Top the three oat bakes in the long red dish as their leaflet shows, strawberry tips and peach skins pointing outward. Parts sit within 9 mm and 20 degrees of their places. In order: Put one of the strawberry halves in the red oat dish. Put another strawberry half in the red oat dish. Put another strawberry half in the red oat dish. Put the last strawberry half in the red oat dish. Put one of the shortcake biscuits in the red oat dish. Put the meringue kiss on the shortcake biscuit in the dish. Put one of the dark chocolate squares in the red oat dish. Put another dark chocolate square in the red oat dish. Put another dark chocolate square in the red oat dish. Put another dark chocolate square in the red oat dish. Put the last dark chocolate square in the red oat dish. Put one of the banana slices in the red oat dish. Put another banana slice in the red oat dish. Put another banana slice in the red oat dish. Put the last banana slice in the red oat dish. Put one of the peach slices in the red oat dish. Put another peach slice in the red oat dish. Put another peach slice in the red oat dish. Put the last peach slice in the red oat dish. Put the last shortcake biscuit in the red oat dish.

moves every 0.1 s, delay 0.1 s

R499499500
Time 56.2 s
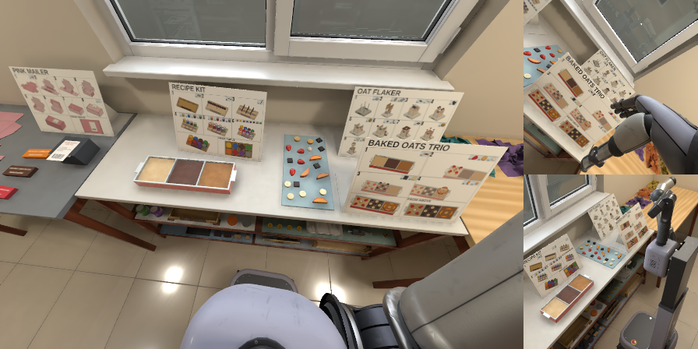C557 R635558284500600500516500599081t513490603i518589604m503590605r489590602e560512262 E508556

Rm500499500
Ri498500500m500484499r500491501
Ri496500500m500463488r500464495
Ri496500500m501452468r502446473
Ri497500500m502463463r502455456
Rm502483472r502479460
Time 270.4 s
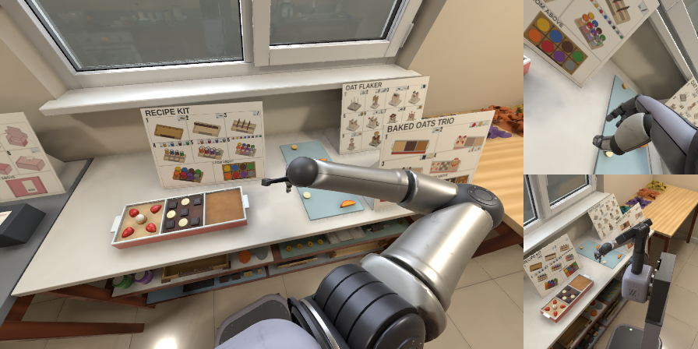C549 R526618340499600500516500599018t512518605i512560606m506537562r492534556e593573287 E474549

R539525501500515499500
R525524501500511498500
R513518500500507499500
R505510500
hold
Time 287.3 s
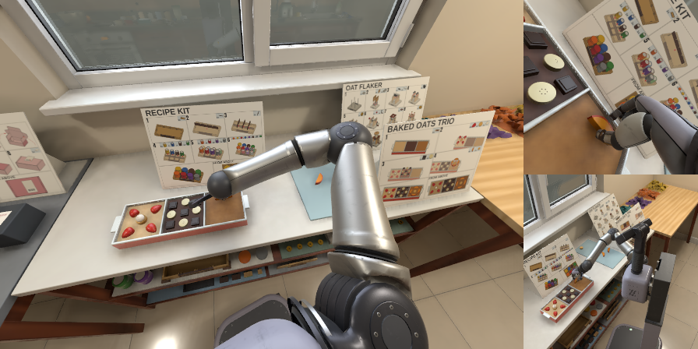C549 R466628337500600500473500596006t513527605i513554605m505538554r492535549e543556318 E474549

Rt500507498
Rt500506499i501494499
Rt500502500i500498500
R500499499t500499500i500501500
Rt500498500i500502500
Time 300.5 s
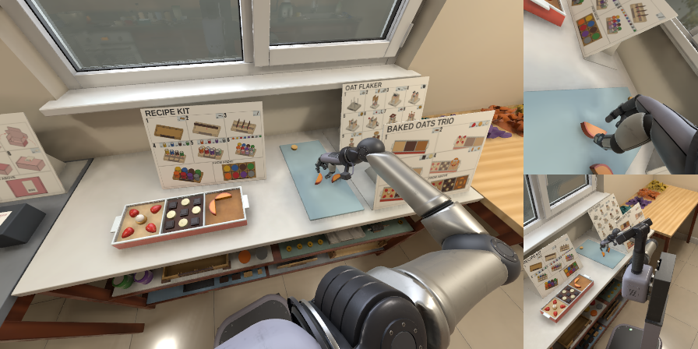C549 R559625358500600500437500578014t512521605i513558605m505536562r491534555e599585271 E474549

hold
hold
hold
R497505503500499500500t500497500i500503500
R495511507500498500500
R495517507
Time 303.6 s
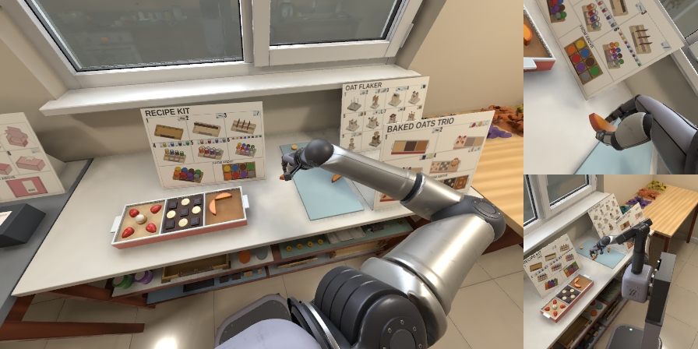C549 R521617350501600500462500592007t513526605i513555605m506537554r491535549e594574285 E474549

R439500469500513501500e462469542
R440500467500513501500e453469543
R441500466500513501500e443469542
R442499464500513500500e435470539
R443500462499513500500e429476535
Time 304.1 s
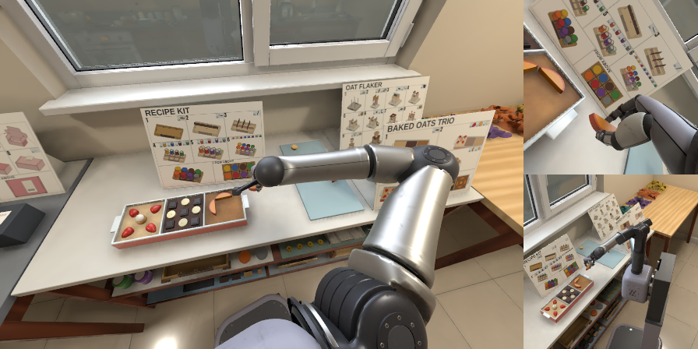C549 R494616337500600501481499598007t513526605i513555605m506537554r491535549e576560304 E474549

R445501460500513500500
R451506461500512501500
R458511465500511501500
R470516475500509501500
R481517484500506500500
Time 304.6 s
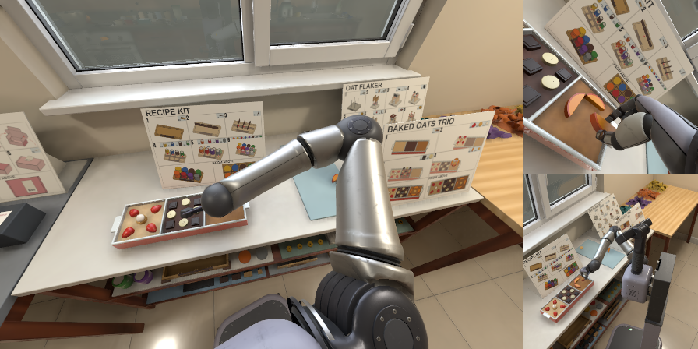C549 R473619321500600500499500600007t513527605i513554605m506537554r491535549e545552316 E474549

R491512492
hold
hold
R500500499
hold
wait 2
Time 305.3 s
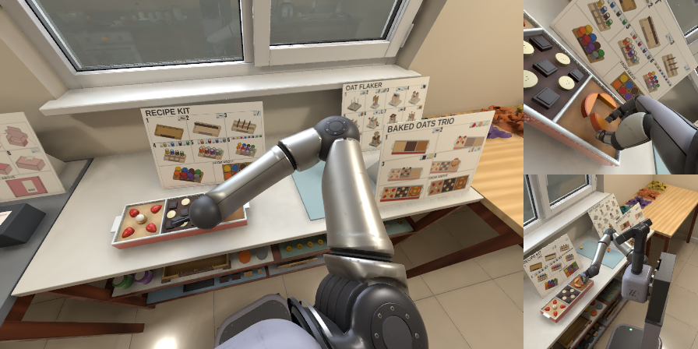C549 R469623318500600500503500600007t513527605i513554605m506537554r491535549e536553318 E474549

hold
R500500499
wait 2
R500504499500499500500
R500508499500497500500e502507502
R500512498e501511503
R500513499e498509502
R500510499
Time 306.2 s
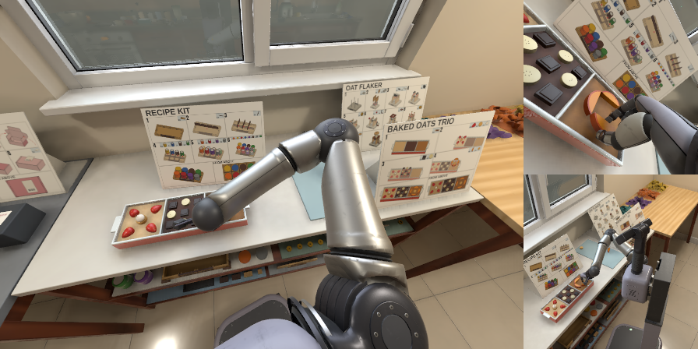C549 R470626318500600500500500600007t513527605i513554605m506537554r491535549e536555318 E474549

hold
hold
hold
Rt499506498i501494498
R499499499t500502500i501498500
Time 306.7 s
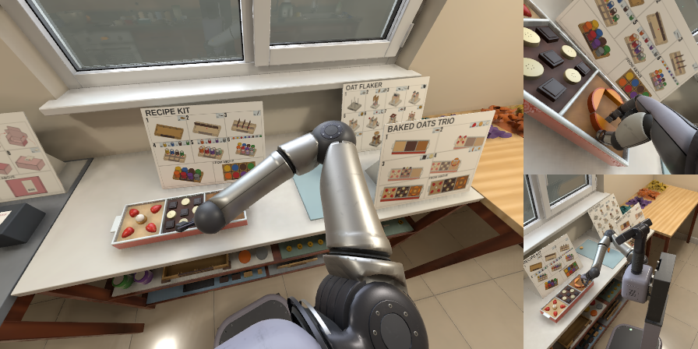C549 R470628318500600500500500600007t513527605i513554605m506537554r491535549e536556319 E474549

R499498499t500499500i500501500
Rt501498500i500502500
Rt501497500i500503500
Rt500497500i500503500
hold
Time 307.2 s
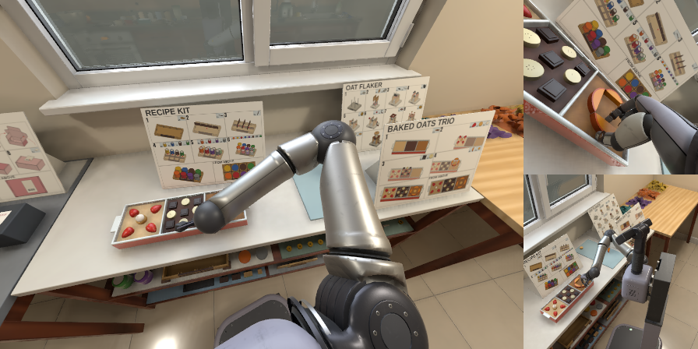C549 R470628318500600500500500600010t513525605i513557605m506537554r491535549e536556318 E474549

Rt500497500i500499500
hold
R500497499t500497500
R500493499t500496500
R501484500500499499500
R505475502500498499500
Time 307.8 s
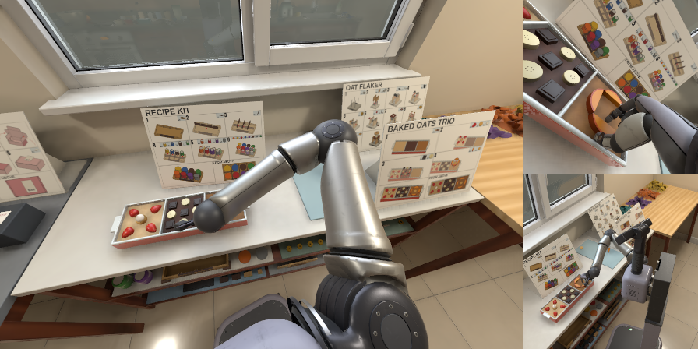C549 R470627318500600500500500600013t513522604i513557606m506537554r491535549e536555318 E474549

R520471508500496497500m500499504r500499503
R536473514500493496500t500501500m500500505r500499504e553493490
R551482520500491495500m500500505r500499505
R558490523500490494500m500500502r500499504
R561496525501490493500m500500502r500500503
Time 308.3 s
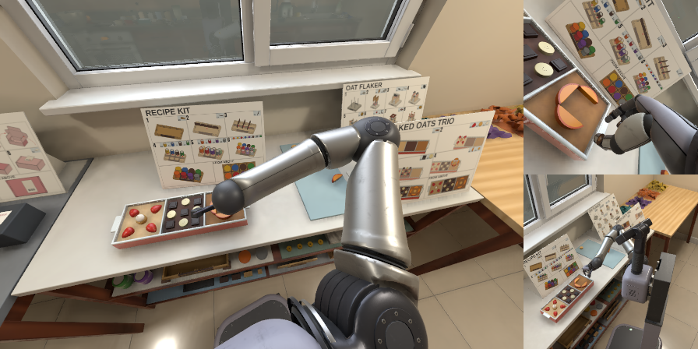C549 R483617323505600500491500600014t513521604i513557606m506537559r491534553e552551315 E474549

R561499525501490493500
R561500525501490494500m500500502
R562500525501489494500
R562500525502489493500m500500502
R562500525502489493500
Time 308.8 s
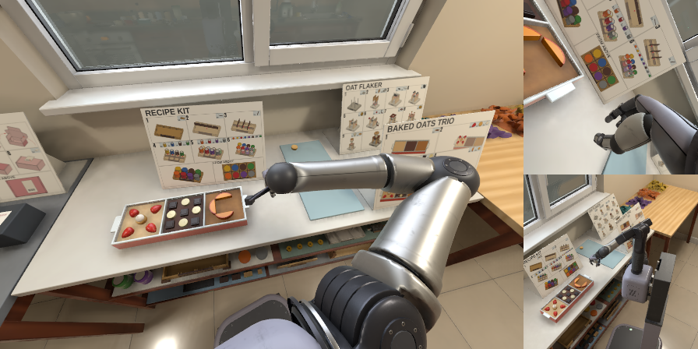C549 R511616334513599503475501597013t513521604i513557606m506537561r491534555e583562298 E474549

R562500525503490493500
R562500525503490494500
R562499526503489493500e518535456
R562500526503489493500
R563500526503489493500
